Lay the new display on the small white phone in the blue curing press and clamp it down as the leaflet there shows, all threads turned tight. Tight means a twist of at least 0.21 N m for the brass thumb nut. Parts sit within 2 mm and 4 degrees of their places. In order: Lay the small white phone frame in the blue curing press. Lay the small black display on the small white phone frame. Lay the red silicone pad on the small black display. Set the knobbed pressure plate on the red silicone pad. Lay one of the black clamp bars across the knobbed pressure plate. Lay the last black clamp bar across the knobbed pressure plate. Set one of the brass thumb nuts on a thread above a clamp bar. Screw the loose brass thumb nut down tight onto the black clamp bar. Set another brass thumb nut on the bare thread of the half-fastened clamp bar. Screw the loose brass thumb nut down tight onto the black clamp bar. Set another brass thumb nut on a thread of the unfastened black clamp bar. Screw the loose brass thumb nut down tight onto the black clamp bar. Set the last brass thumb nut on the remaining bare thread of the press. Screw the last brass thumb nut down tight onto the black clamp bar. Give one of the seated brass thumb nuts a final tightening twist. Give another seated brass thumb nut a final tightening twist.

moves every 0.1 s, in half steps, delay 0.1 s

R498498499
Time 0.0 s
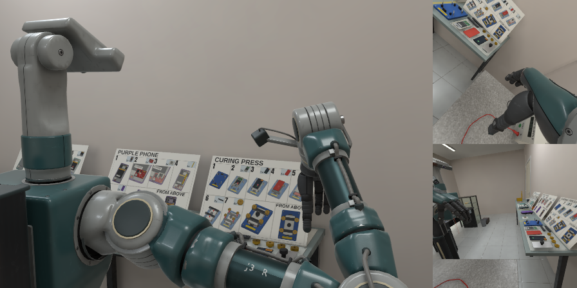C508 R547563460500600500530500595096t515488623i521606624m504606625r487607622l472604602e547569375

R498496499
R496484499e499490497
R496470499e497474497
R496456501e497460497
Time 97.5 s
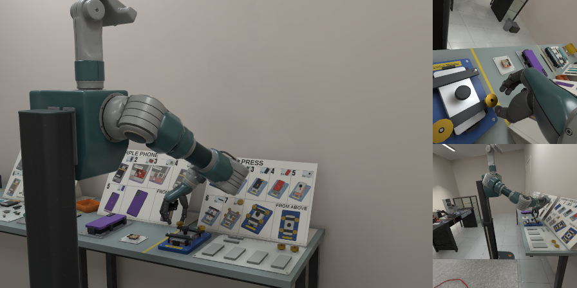C508 R463622633500600500401500483032t514523625i524569625m506570625r490540566l479539559e509566564

R510500436
R513500445t510504500
R517500468t512510499
R533500494t505507499
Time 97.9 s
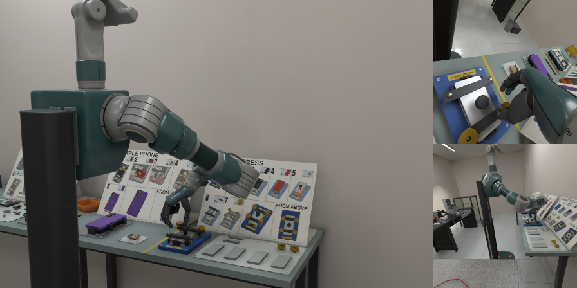C508 R466622623500600500401500483032t516523624i524570625m506570625r490540566l479539559e515566555

R540502513t500501500
R529500520t498499500
R510500535
R496498559t499499500
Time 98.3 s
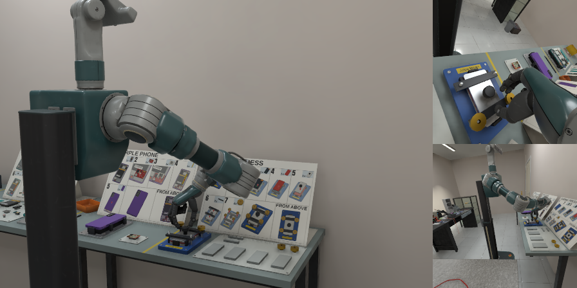C508 R472622626500600499401500483034t516524624i524570625m508576626r490540566l479539559e515565557

R488498570m498493499
R487500555m498489498
R479500527i498492499m500496499
R460498502i499493499m501500500
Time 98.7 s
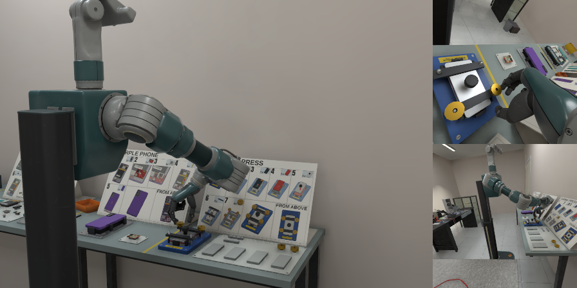C508 R469622637500600499401500483031t515523624i524570625m506568625r490540566l479539559e509564566

R452498485i500499500m500502500
R465498478
R486500466
R501500444e532504454
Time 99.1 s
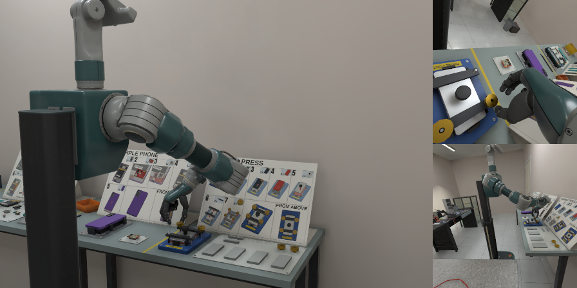C508 R463622633500600500401500483032t514523624i524569625m506570625r490540566l479539559e509566564

R508500435e536502447
R513500445t509504501e529500457
R517500468t512510500
R533500494
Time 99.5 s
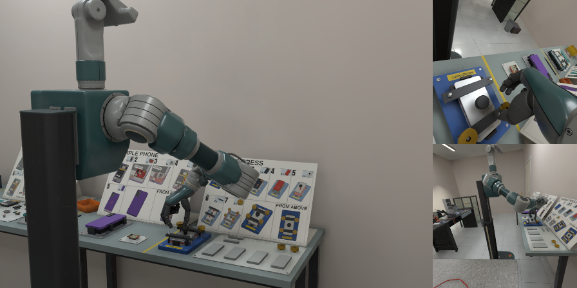C508 R466622623500600500401500483032t515523625i524569625m506570625r490540566l479539559e515566555

R540502513t500502500
R529502520t498500500
R510500535t498499500
R496498558m500497500
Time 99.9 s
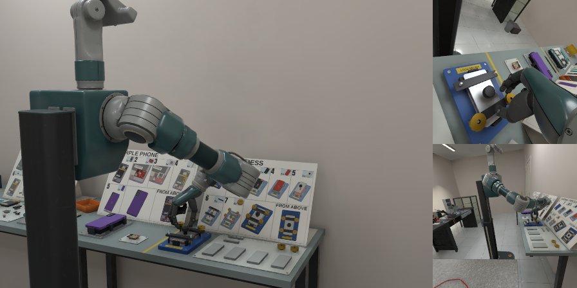C508 R472622626500600499401500483033t515524624i524569625m507576626r490540566l479539559e515565557

R488498570m499493499
R487500555m499489498
R491500529i498492499m500496499
R494498506i499494499m500500501
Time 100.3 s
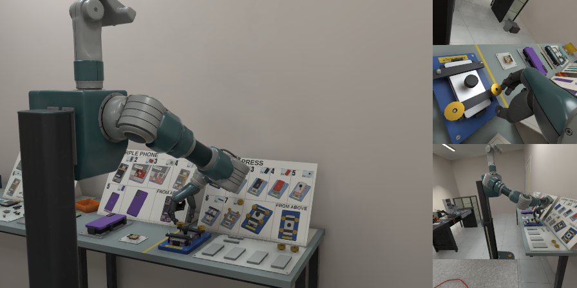C508 R470622637500600499401500483031t515524624i524570625m506568625r490540566l479539559e509564566

Ri500499500m500502501
hold
Ri500501500
R492500499
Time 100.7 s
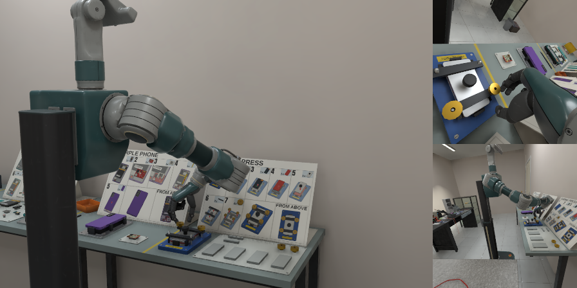C508 R469622637500600500401500484031t515524624i524569625m506570626r490540566l479539559e509564566

R474500496
R457500490
R459500485
R476498476
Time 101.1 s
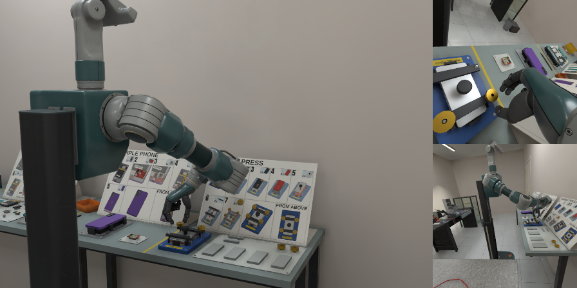C508 R463622635500600500401500483031t515524624i524570625m506570626r490540566l479539559e508566566

R496498453e527502462
R508500435
R513502439t505501500
R515500454t513507501
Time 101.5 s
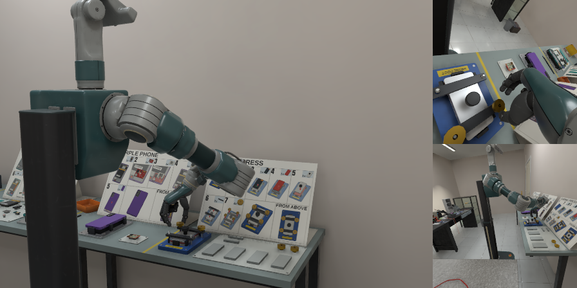C508 R465622626501600500401501483040t508515624i524570625m506570626r490540566l479539559e514566557

R523500482t511511500
R539500504t503504500
R536502518t499500500
R521500526
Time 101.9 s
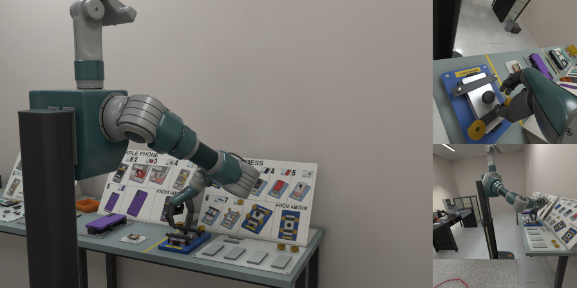C508 R471622625500600500401500484030t517525624i524570625m506571626r490540566l479539559e515565555

R502500545
R491498566m499495499
R488500563m498490498
R484500543m499491497
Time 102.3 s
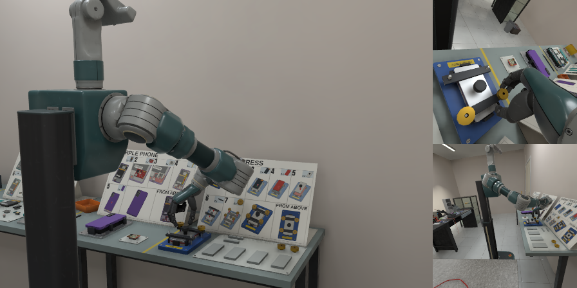C508 R470622634500600499401499483034t516524625i525576626m506570626r490540566l479539559e509565565

R470500514i498492499m500499499
R454496494m500501500
R458498480i500499500m500502501
R474498475i501501500
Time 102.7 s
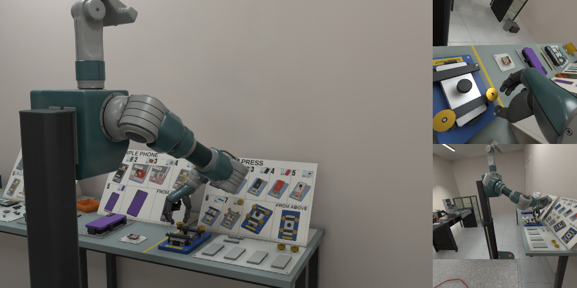C508 R464622635500600500401500483030t515524625i523569625m506569625r490540566l479539559e508566566

R494500454e526502464
R506500437i500501500
R511500439
R515500454t512507500
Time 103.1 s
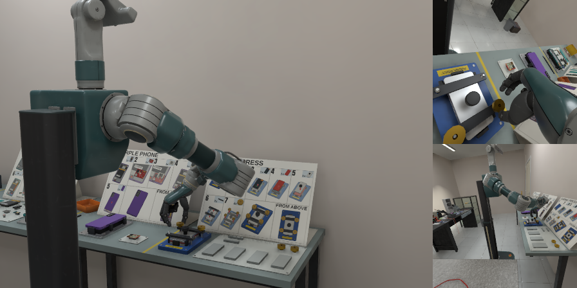C508 R465622626501600500401501483039t509515625i524570625m506570625r490540566l479539559e514566557

R525500481t510511499
R541500505t503504499
R536502518t499500500
R519500525
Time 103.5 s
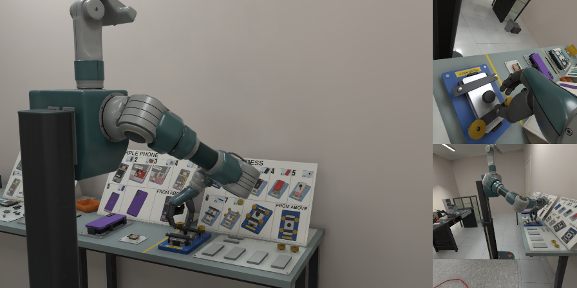C508 R471622625500600500401500483030t517525624i524570625m506571626r490540566l479539559e516565555

R500500544
R493500567
R487500565m498491498
R484500543m499491498
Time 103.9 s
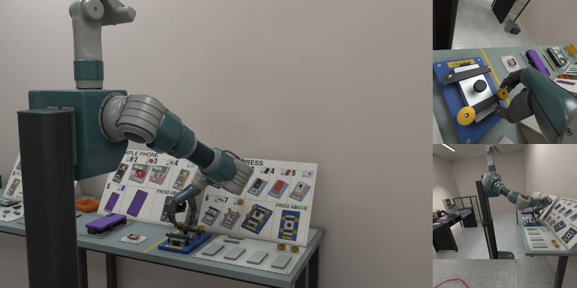C508 R470622634500600499401499483035t515524624i525577626m506571625r490540566l479539559e509564565

R469498513i498491499m500498499
R454498492i500497500m500501500
R458498480
R474498475i500501500
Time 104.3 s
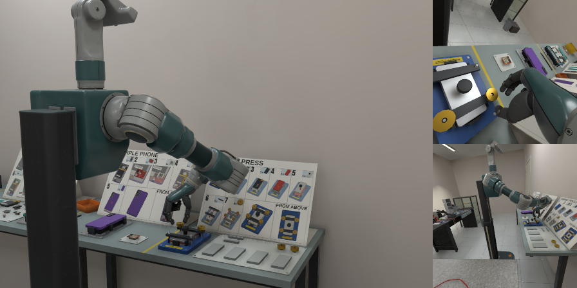C508 R464622635500600500401500483030t515524624i524569625m506569625r490540566l479539559e508566565

R494500454i500501500e526502464
R506500437
R513500439
R515500454t513506500
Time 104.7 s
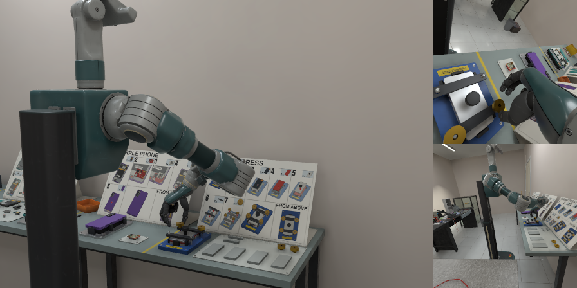C508 R465622626501600500401501483039t508516624i524570625m506569625r490540566l479539559e514566557

R523500480t511511499
R539500504t503504500
R536502518t499500500
R521500526
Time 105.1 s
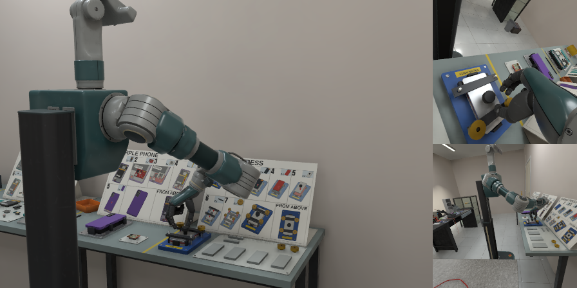C508 R471622625500600500401500483030t517525624i524570625m506571625r490540566l479539559e516565555

R502500545t498499500m500499500
R492500569
R487500565m499491498
R484500543i498494499m499491498
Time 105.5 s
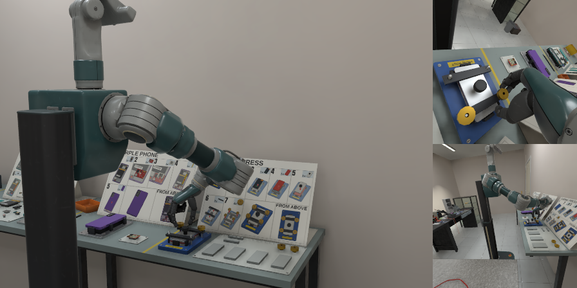C508 R470622634500600499401499483035t515524624i525577626m506571625r490540566l479539559e509564565

R471498512i498491499m500498500
R452498491i500497499m500501500
R457498482i500499500
R474498475i500501500m500501500
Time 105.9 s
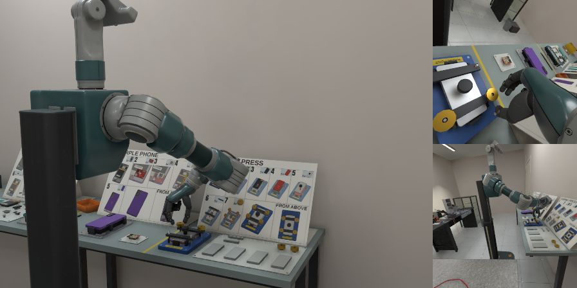C508 R463622635500600500401500483030t515524624i524569625m506569625r490540566l479539559e508566566

R496500455e526502464
R506500437
R511500439
R513500454t513506501
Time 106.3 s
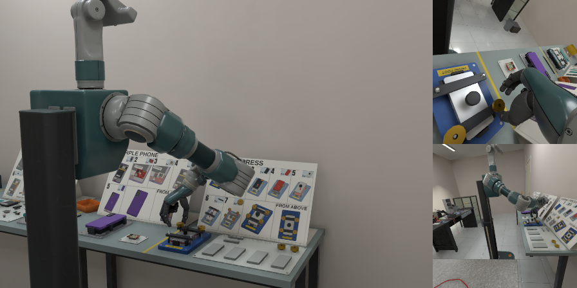C508 R465622626501600500401501483040t507515624i523569625m506570625r490540566l479539559e514566557

R523500480t512511500
R541500505t503504500
R536502518t499501500
R521502526t498499500
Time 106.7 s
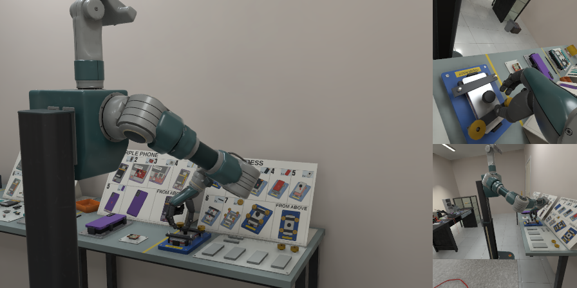C508 R471622625500600500401500484030t517525624i523570625m506570625r490540566l479539559e515565555

R502500545
R492498569t499499500
R487500567m498491499
R485498546m498489498
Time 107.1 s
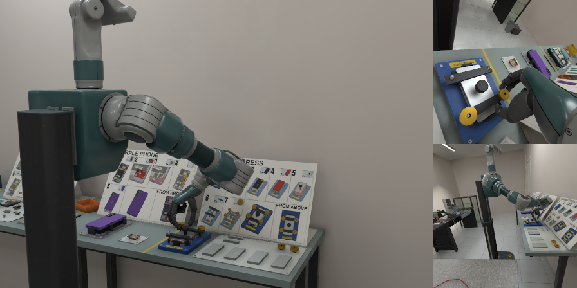C508 R470622634499600499402499483036t515524624i526577626m506571625r490540566l479539559e509564565

R485500493i497491499m500497500
R482500452503498499500i499495500m500501500
R486500451502484501500i500499500
R493498477500470500500
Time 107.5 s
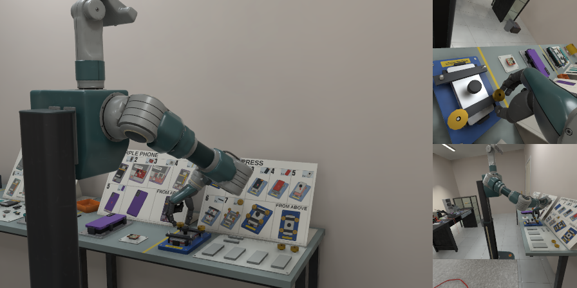C508 R468623630500600500402500479030t515524625i523569625m506569625r490540566l479539559e512566561

R494498500500462500500i501501500
R494500504498458499500e481482540
R497500501498458499500
R500498500500462500500
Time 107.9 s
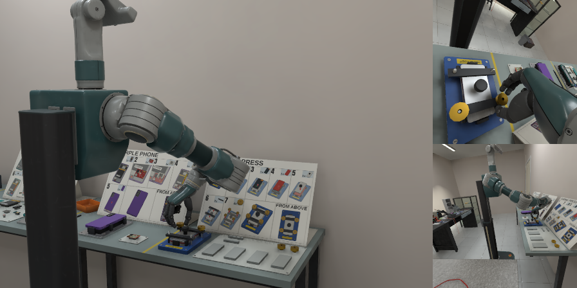C508 R467623630500600500412500453031t515524625i524569625m506570625r490540566l479539559e508563568

R499498497500476500500
hold
hold
hold
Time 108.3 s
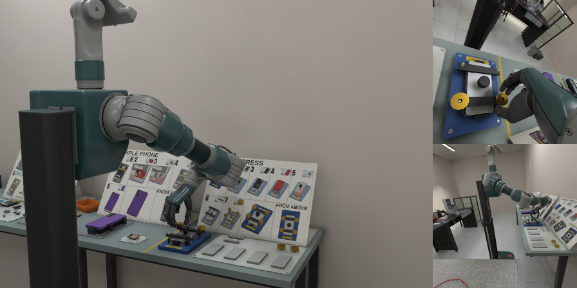C508 R468623630500600500417500444031t515524625i524569625m506570625r490540566l479539559e506562570

Rt500505500i500495500m500495500
hold
R496500499t500505500i500495500m500495500
Rt500502500i500495500m500495500
Rt500500499i500495500m501500500
Rt500507498i499497499m500497499
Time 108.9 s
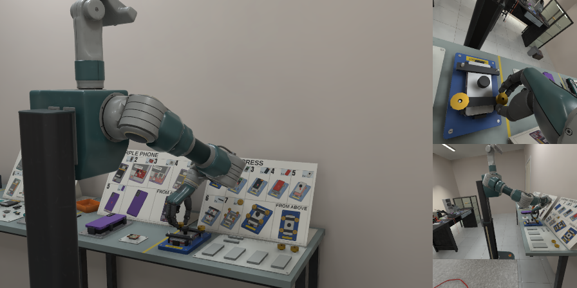C508 R467623630500600500417500444022t515526624i524563626m507565626r490540566l479539559e506562570

Rt502521494i498492497m500492496r500501498l500500498
Rt503531489i498487495m499486494r500500497l501500497
Rt502524492i498489496m499489495r500500497
Rr500500497l501501498
Rt502524492m500488495r500500497l501500498
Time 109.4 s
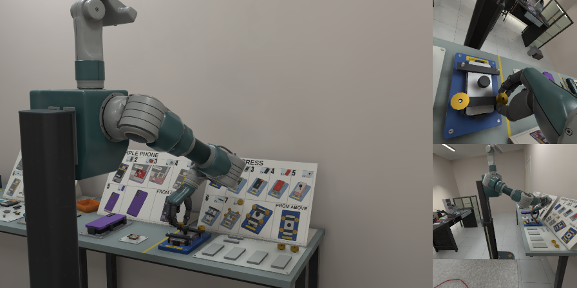C508 R468623630500600500417500444019t515530624i524563625m506564625r490540563l479540556e506562570

Rt502524491i498489496r500500497l500500498
hold
R496498499500502500500t502526490i498488496r500500497l500500498
R496498499500518500500l500501498
R496498499500538500500m499487495r500501497l500501498
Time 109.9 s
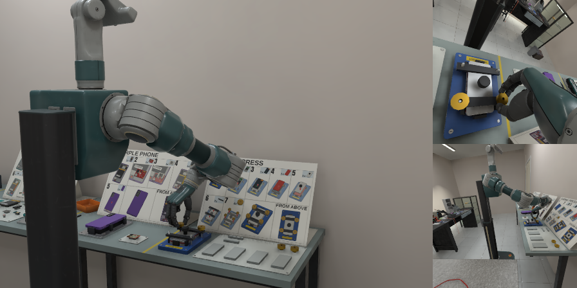C508 R468623630500600500416500445019t515529624i524562625m507564625r491540559l479540553e507563569

R496498499500548500500t503528490i498487496
R496498499500546500500t505531488i498486495m499485493l500501499
R496498501500530500500t508532486i497485494m499483492r499501499
R495498503503514499500t510533486l500501499
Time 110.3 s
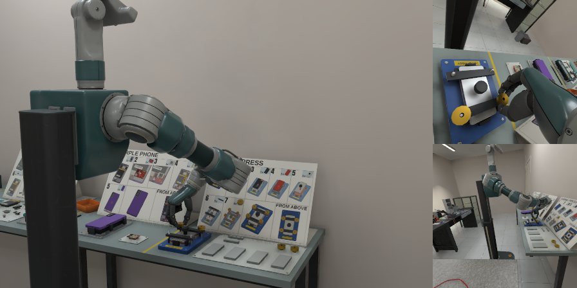C508 R468623629500600499404500473017t510530624i525561625m507564625r491541557l478541552e511565563

R495498503t512532486r499502499
hold
R495498503500500500500
R495498503500508500500t513532486
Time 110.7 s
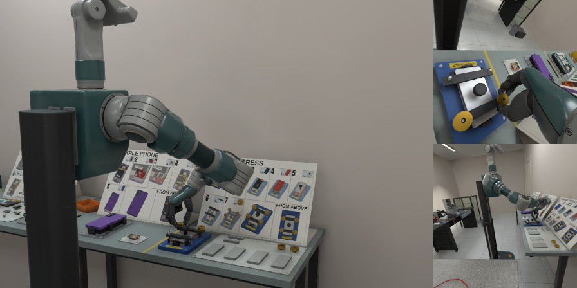C508 R468623629500600500403500475017t510530624i525561625m507564625r490543556l478542551e511565562

R495498503500520500500
R495498503502530501500
R495498503502534501500t515532486e517502474
R495498503502528501500
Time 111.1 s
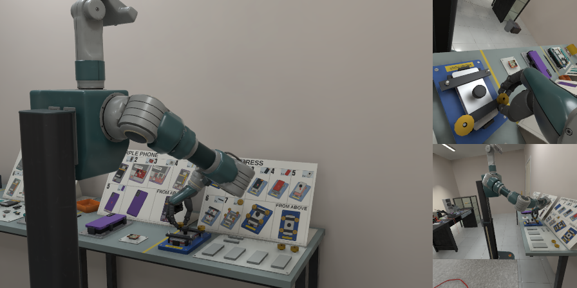C508 R468623629500600500401500489017t509531623i525561625m507563625r490543556l478542551e513566558

hold
Rt516533485i496484494
hold
hold
Rt509518495i498492497m499493497
